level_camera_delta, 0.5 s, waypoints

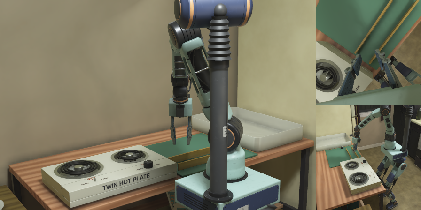R 84 608 1839, 2 98 19, 99 1 -11, 47. Base. Camera 741, -1 24 97, 100 3 0

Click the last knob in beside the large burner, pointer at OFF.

R635512651516537495500
